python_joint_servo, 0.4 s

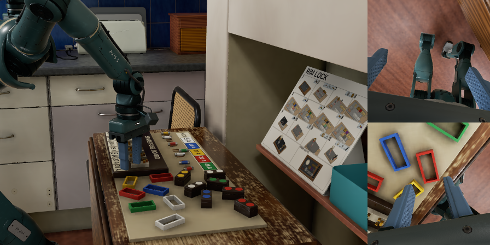R joints 37 130 -78 133 94 -45 89, 159 -482 854, 0 0 -100, -100 -10 0, 41. L joints 121 50 -89 126 -59 98 -102, 311 167 1076, 0 0 -100, 0 -100 0, 110. Torso joints 346. Base. Camera -701 -1288 1294, 77 57 -27, 60 -80 1
right.servo_j([0.645, 2.271, -1.369, 2.317, 1.646, -0.790, 1.551])
right.gripper.move(0.041)
left.servo_j([2.113, 0.872, -1.552, 2.196, -1.030, 1.709, -1.774])
left.gripper.move(0.110)
torso.move(0.346)
base.move(0.000, 0.000, 0.000)

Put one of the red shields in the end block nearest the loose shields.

right.servo_j([0.598, 2.157, -1.442, 2.273, 1.496, -0.705, 1.655])
